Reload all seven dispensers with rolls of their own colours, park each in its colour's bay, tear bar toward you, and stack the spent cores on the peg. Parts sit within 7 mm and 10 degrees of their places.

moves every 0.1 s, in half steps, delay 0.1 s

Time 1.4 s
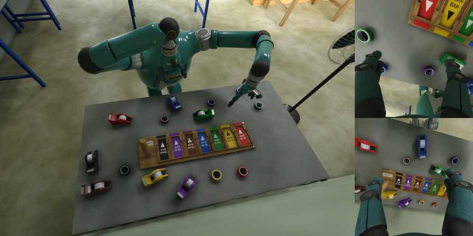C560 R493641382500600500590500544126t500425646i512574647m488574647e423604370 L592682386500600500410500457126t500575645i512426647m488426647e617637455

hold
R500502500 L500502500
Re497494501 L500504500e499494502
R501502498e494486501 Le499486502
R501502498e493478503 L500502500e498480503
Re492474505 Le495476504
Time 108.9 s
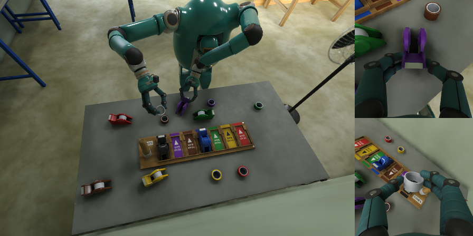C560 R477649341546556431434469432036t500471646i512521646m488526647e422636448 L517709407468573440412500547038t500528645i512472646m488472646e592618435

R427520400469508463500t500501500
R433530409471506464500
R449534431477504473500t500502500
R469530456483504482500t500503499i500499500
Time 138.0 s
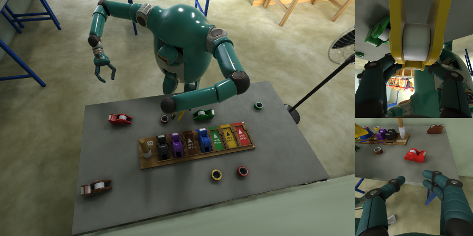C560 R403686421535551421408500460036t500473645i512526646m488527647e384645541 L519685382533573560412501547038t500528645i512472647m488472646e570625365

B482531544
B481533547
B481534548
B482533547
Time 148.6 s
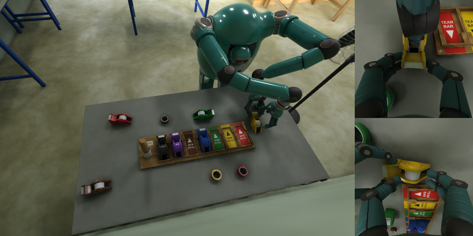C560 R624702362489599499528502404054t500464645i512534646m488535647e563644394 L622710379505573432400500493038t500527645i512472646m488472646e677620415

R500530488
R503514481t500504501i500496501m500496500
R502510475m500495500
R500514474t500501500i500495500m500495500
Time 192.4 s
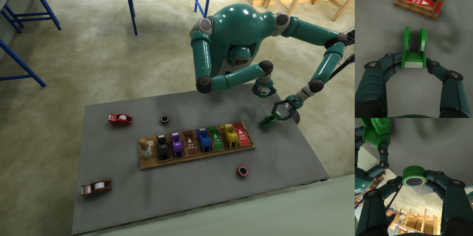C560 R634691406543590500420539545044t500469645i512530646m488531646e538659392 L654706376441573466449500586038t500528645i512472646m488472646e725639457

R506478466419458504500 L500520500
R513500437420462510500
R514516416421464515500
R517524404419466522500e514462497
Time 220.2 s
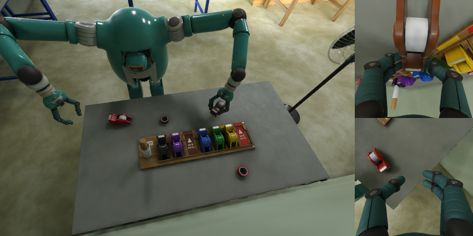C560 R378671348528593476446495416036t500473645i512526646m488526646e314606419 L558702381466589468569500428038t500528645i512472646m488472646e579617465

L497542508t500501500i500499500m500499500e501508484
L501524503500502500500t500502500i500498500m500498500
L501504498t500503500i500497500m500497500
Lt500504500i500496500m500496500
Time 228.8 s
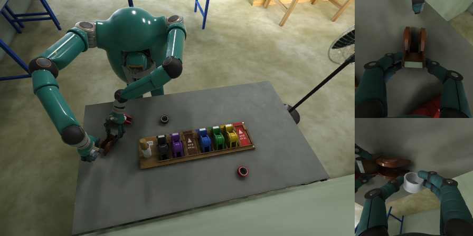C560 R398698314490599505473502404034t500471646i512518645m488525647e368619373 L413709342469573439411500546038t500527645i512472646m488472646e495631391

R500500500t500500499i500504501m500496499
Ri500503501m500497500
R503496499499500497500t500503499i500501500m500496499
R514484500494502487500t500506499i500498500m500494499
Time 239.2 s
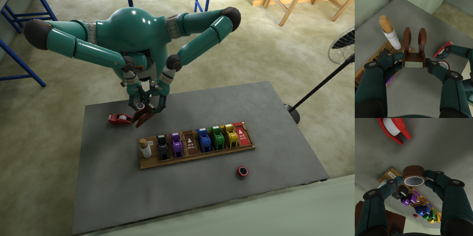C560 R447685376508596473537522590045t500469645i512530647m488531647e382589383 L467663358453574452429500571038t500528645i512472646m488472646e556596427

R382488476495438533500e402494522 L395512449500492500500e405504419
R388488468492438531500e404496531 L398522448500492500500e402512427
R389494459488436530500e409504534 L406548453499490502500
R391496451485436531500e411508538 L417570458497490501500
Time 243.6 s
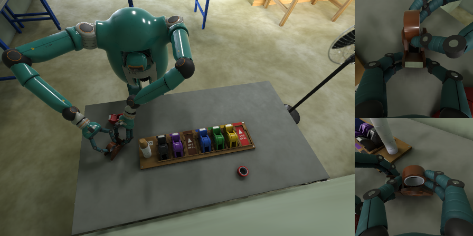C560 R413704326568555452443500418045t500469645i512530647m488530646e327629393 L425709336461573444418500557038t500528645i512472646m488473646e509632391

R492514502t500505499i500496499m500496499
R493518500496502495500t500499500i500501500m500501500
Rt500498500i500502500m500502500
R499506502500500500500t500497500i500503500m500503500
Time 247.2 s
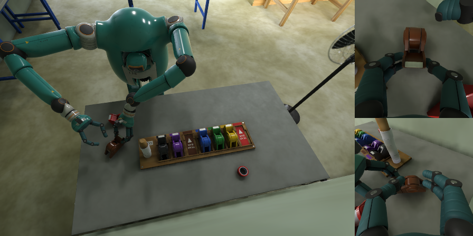C560 R407688328571550450442500418037t500473645i512526647m488526647e319623403 L427702339463574443417500555038t500528645i512473646m488473646e513626392

L573444552506480499500e560442522
L585446560506476499500e568446527
L591450566506476499500e572452532
L593448563504474498500e569452540
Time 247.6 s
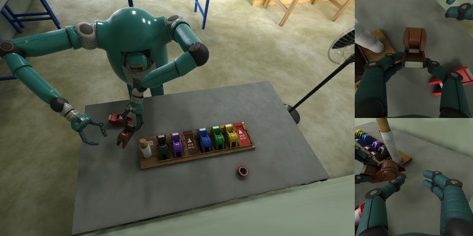C560 R407688328571550450443500418037t500472645i512526647m488526647e319623403 L442692350472576441410499543038t500528645i512473646m488473646e523617396

L601454554504472498500e570456546
L607462541501472498500e572462551
L615478525501472498500e575476553
L619482508501470498500e574484558
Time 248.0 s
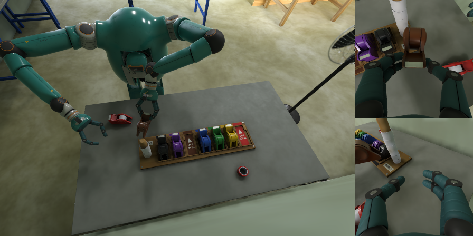C560 R407688328571550450443500418037t500472645i512526647m488526647e319623403 L465682360484576437403500524038t500528645i512473646m488473646e539608406

L621496490501470498500e568498556
L619504475498472499500e561506554
L616516461497474498500e552514545
L612522456496474500500e541522536
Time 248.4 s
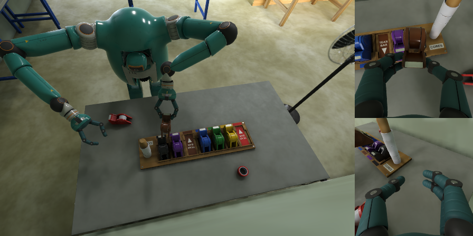C560 R407688328571550450442500418037t500472645i512526647m488526647e319623403 L492682357499576435400500503038t500528645i512473646m488473646e554606418

L610520452496476500500e533516533
L605526456496476500500
L579538466494482498500
L552560479496488500500
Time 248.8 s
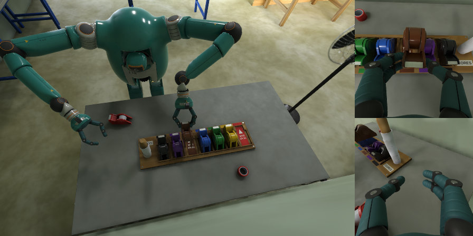C560 R407688328571550450442500418037t500472645i512526647m488526647e319623403 L516689347511574433401500483038t500528645i512473646m488473646e563612426

L525560487
L507548497
L499526502
L499508502
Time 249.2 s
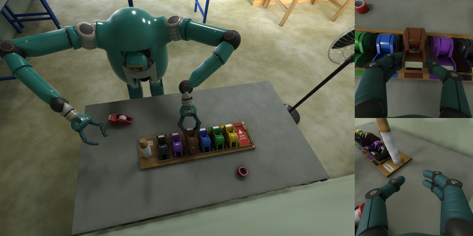C560 R407688328571550450442500418037t500472645i512526647m488526647e319623403 L520699345513573433402500481038t500528645i512473646m488473646e563619424

hold
hold
L497506498
L496512495500502500500i500520493m500520493
L498514496e497504493
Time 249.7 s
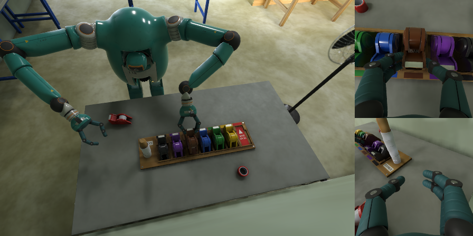C560 R407688328571550450442500418037t500472645i512526647m488526647e319623403 L520699345513573433402500481038t500528645i512473646m488473646e563620424

L500514500e496502495
L500514500
L500516500t500482495i500514496m500514496
L499522502t500494499i500505499m500505499
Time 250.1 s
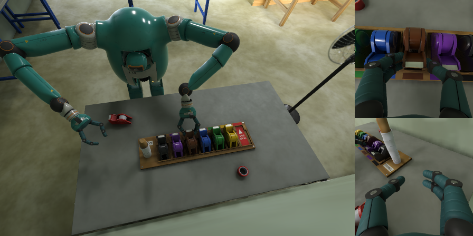C560 R407688328571550450442500418037t500472645i512526647m488526647e319623403 L519702344512573433402500482038t500529645i512473646m488473645e562621422

L500518500t500501500i500499500m500499500
L500510500t500502500i500498500m500498500
Lt500502500i500497500m500497500
hold
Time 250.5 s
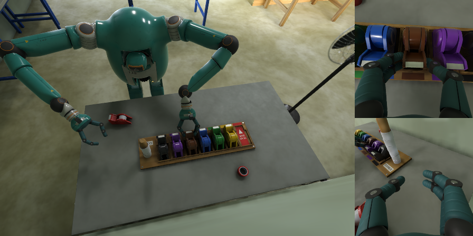C560 R407688328571550450442500418037t500472645i512526647m488526647e319623403 L519706344512573433402500482043t500532646i512471646m488471646e562623421

Li500499500m500499500
L501498503
L499486513
L494470524i500499501m500499501
L484458535501498506500
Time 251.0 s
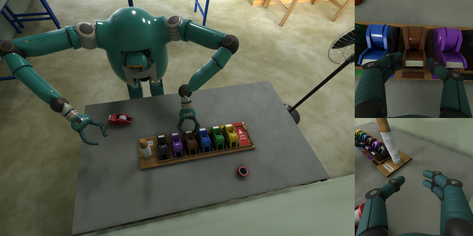C560 R407688328571550450442500418037t500472645i512526647m488526647e319623403 L519705346512573433402500482045t500532646i512470646m488470646e563623422

L471458538503496509500t500504500i500496501m500496501
L442470531509490520500t500508500i500492500m500492500e489480491
L409484522513482532500e472490465
L391492517515478539500e461500453
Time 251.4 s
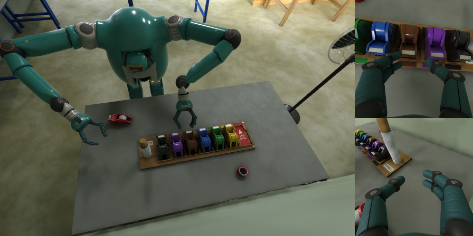C560 R407688328571550450442500418037t500472645i512526647m488526647e319623403 L512697353509576435403492478052t500535646i512466647m488466647e563618424

L384494518517476540500e456506450
L384494518518474538500e449510446
L384496518520472535500e442514443
L382494516520466527500e424512437
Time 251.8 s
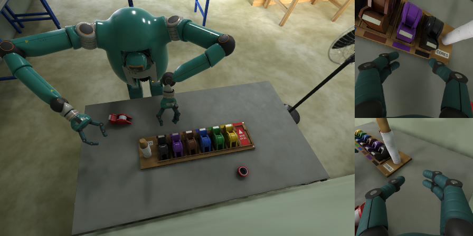C560 R407688328571550450442500418037t500472645i512526647m488526647e319623403 L484696358495585447416467456061t500540646i512461647m488461646e551620410

L381494518521458519500e400508433
L380498520522450507500e375508431
L380496520521446501500e357506438
L380496520522446502500e360510452
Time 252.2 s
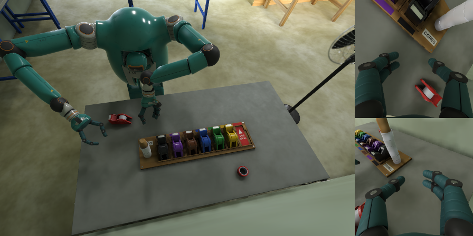C560 R407688328571550450442500418037t500472645i512526647m488526647e319623403 L461695362498591458437467430061t500540646i512461647m488461646e532621399

L381494518522450510500e374514470
L381492518526454519500
L385488516528460527500
L390492515530464531500
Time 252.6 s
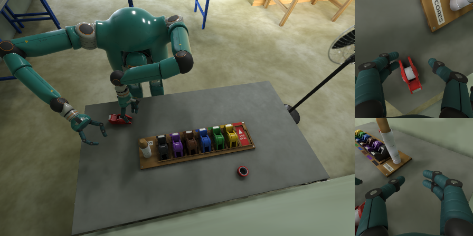C560 R407688328571550450442500418037t500472645i512526647m488526647e319623403 L435693366504597477470479407061t500540646i512461647m488461646e505624391

L399490513530466531500
L422492509524474525500
L448494507515482517500
L475498503506492509500
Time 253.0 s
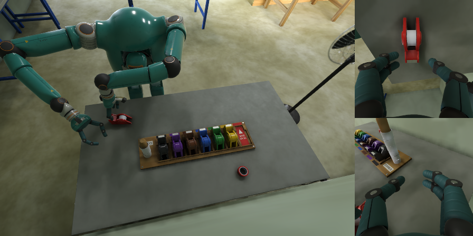C560 R407688328571550450442500418037t500472645i512526647m488526647e319623403 L413692370487599497497497400061t500540646i512461647m488461646e493631391

L493500500
hold
L500500500500500500500
hold
L500504500
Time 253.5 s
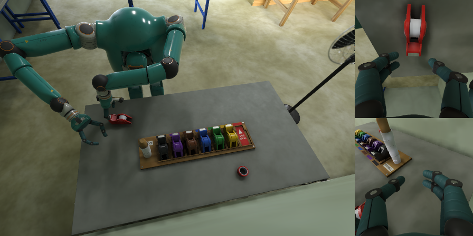C560 R407688328571550450442500418037t500472645i512526647m488526647e319623403 L409691370483599500501500400061t500540646i512461647m488461646e491632391

L500520500
L498538499
L497554498500502500500
L496564500t500496500i500504500m500504500
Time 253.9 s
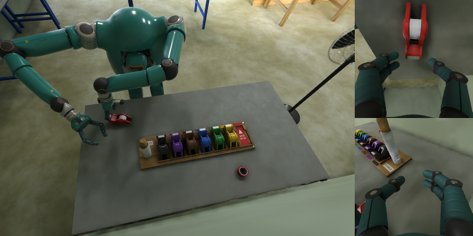C560 R407688328571550450442500418037t500472645i512526647m488526647e319623403 L409697370483599500501500400061t500540646i512461647m488461646e491634391

L494558501t500488500i500512500m500512500
L493542500t500488500i500512500m500512500
L494522501t500488500i500512500m500512500
Lt500495499i500503500m500503500
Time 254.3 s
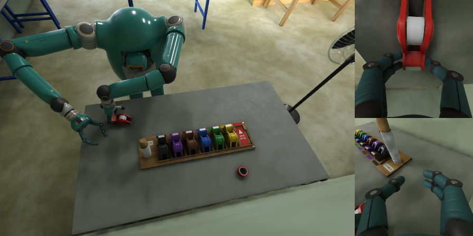C560 R407688328571550450442500418037t500472645i512526647m488526647e319623403 L408708370483599500500500400041t500530646i512471647m488471647e488641392

Lt500487496i500508498m500508498
Lt500478492i500515496m500515496
Lt500476491i500518495m500517495
L503494499t500476491i500519494m500519494
L503478499i500520494
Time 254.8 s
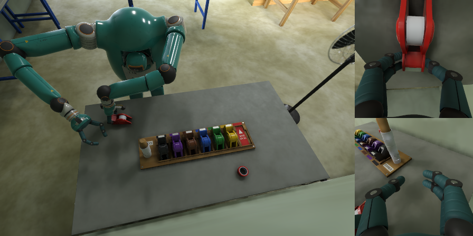C560 R407688328571550450442500418037t500472645i512526647m488526647e319623403 L408708370483599500500500400038t500527645i512472647m488472647e489641392

L514464500500506500500
L540466500500518500500t500476491
L568478499500530500500
L592492498501542498500
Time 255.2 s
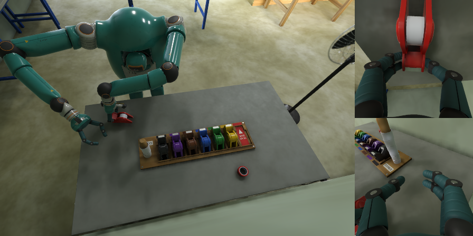C560 R407688328571550450442500418037t500472645i512526647m488526647e319623403 L412702370483599501494500400038t500527645i512472647m488472646e493638391

L609502497501548498500
L615504499500550500500
L605508499500546500500
L584516500502538501500
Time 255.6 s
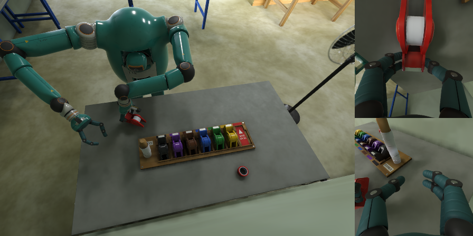C560 R407688328571550450442500418037t500472645i512526647m488526647e319623403 L437702370485599506457499410038t500527645i512472647m488472646e518638393

L555524500503526499500t500485496i500512497m500512497
L529530500501514498500t500497500i500502500m500502500
L510528499t500501500i500499500m500499500
L500516500t500502500i500498500m500498500
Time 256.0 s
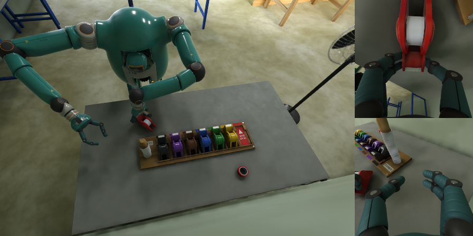C560 R407688328571550450442500418037t500472645i512526647m488526647e319623403 L448707370486598510443500418039t500528646i512471647m488472646e523641395

L500504500500500500500t500503500i500497500m500497500
L500502500t500506500i500494500m500494500
Lt500506500i500495500m500495500
Li500497500m500497500
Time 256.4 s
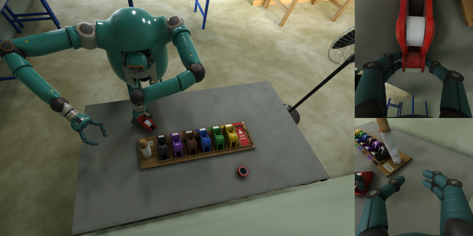C560 R407688328571550450442500418037t500472645i512526647m488526647e319623403 L448709370486598510443500418049t500533646i512467647m488467647e523642395

hold
L499500502494500494500
L497500501488500485500
L496500502481500471500
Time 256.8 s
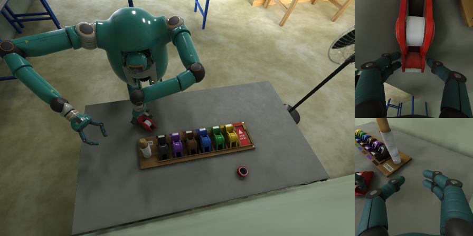C560 R407688328571550450442500418037t500472645i512526647m488526647e319623403 L448709370488599508443500418054t500536646i512465647m488465647e523641394

L492500505472500458500
L491502506464500448500
L491502506460500443500
L491502506461500446500
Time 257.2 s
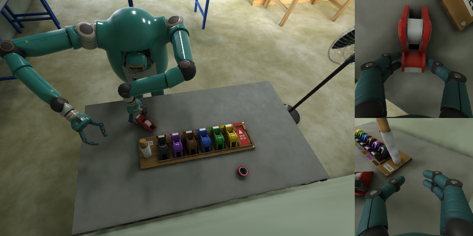C560 R407688328571550450442500418037t500472645i512526647m488526647e319623403 L447709370522596485443500418054t500536646i512465647m488465647e502633391

L492502505463500450500
L495502504470500459500
L496502502479500470500t500498500i500502500m500502500e427498513
L497502501489500483500t500490500i500510500m500510500
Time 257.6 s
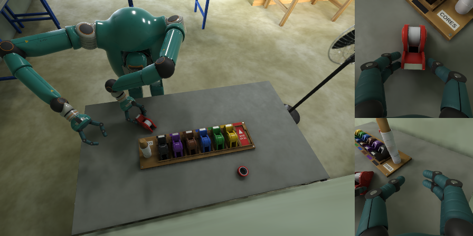C560 R407688328571550450442500418037t500472645i512526647m488526647e319623403 L446709371552577463443500418054t500536646i512465647m488465647e481632393

L500500500t500496499i500503499m500503499
Lt500499500i500502500m500501500
L500500500500500500500t500499500i500501500m500505500
Lt500500501i500501500m500504500
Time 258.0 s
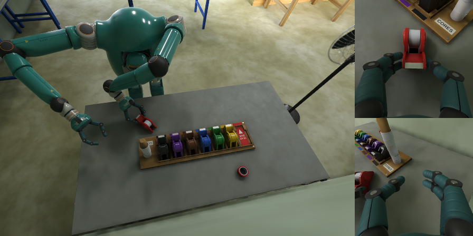C560 R407688328571550450442500418037t500472645i512526647m488526647e319623403 L446709371556573461443500418045t500532645i512470647m488470646e479632393

Lt500501500i500501500m500505500
Lt500493498i500505499m500503499
Lt500483495i500512497m500510497
Lt500474491i500518495m500517495
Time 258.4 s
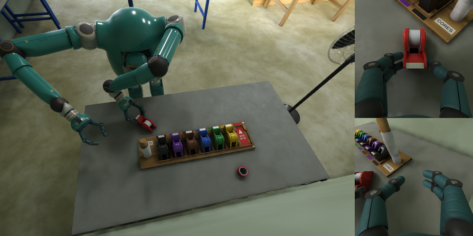C560 R407688328571550450442500418037t500472645i512526647m488526647e319623403 L446709371556573461443500418041t500530645i512472646m488473647e479632393

Lt500475491i500519494m500519494
Li500520494m500520494
Lt500476492
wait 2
L500482500500502500500e502480501
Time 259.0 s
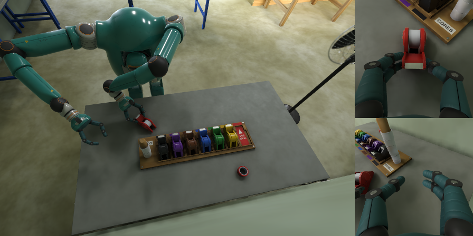C560 R407688328571550450442500418037t500472645i512526647m488526647e319623403 L446709371556573461443500418038t500528645i512472646m488473646e479632393

L501460498502504501500e503452502
L501442498507516504500e517428504
R500498500t500496500i500504500m500505500 L500434500515530507500e539426502
R499480502503494499500t500491500i500509500m500509500 L499426497518546509500
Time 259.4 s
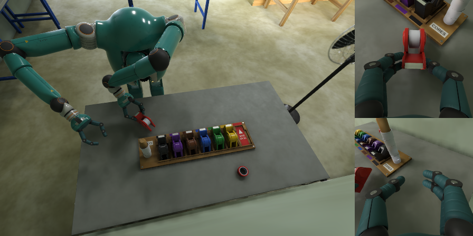C560 R407688328571550450442500418037t500472645i512527647m488526647e319623403 L446700370551576459436501423038t500528645i512472646m488473646e481623393

R500464504508490498500t500492500i500508500 L500428496517556511500
R501442513511482502500 L498432492512562510500
R507430526512476510500 L491442485510564511500
R517448544510474528500e511452502 L483470475505562508500
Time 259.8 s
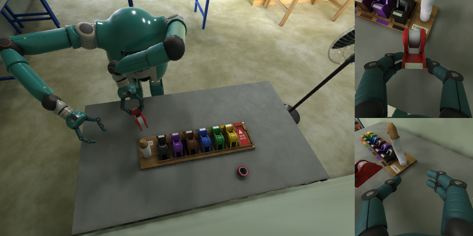C560 R408677332575555463453505412054t500464645i512535647m488535647e318618406 L444683368521584450407501463038t500528645i512472646m488473646e501606395

R527478558507474545500 L478502464498562506500
R535512561505474558500 L484536470494564506500
R545532555507478566500 L494558484490564505500
R557552541515484569500 L500572496485562505500
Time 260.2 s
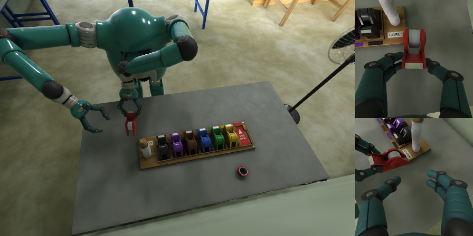C560 R413677343556580478469495405054t500464645i512535647m488535647e323610403 L440687362496583444400498504038t500528645i512472646m488473646e510609395

R566562524523492567500e646464397 L502574497481560504500e552552500
R571568508529500566500 L503570499482548502500
R570568498527504561500 L502560501484534502500
R558556499523504546500 L500552500490518501500
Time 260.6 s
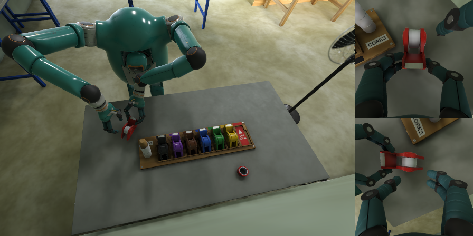C560 R428692347506600498475499403054t500464645i512535647m488535647e362604378 L440704362469574441411499545038t500528645i512472646m488473646e522623394

R540540500515504531500 L500540500
R521520501506502516500 L497522501500502500500
hold
hold
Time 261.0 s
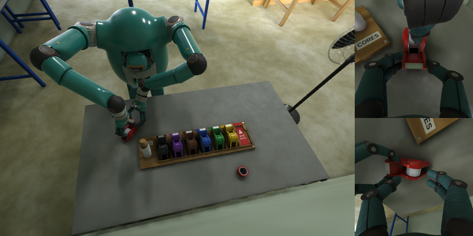C560 R433697347491599505473502404054t500464645i512535647m488535647e377608374 L440709362467573440412500548038t500528645i512472646m488473646e523628394

hold
R500524496500500500500
R501546491
R500552493
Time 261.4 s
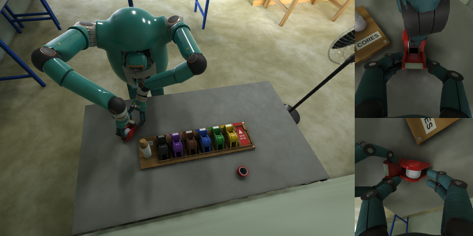C560 R433703347490599505473502404054t500464645i512535647m488535647e378611373 L440709362467573440413500548038t500528645i512472646m488473646e523628394

R499546494
R495530490500500500500
R490516482t500504500i500496500m500496500
R490510479t500505500i500495500m500495500e503504499
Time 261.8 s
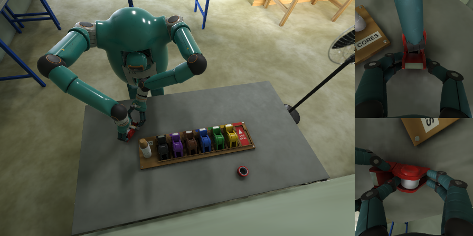C560 R432710345490599505473502404055t500463645i512534647m488534647e379616372 L440709362467573440413500548038t500528645i512472646m488473646e523628394

R486514477t500501500i500495500m500495500
R486518474t500501500i500495500m500495500
R487520475t500501500i500495500m500495500
R490514479t500506499i500496499m500496499
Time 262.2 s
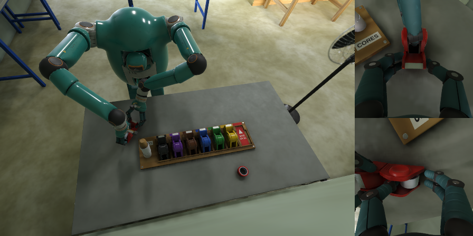C560 R429713340490599505473503404049t500462646i512528647m488528647e380619371 L440709361467573440413500548038t500528645i512472646m488473646e523628394

R491508485t500507499i500497499
R494504491t500510499i500495499m500496499
R498498496t500508499i500494499m500495499
R498486492t500508498i500494499m500494499
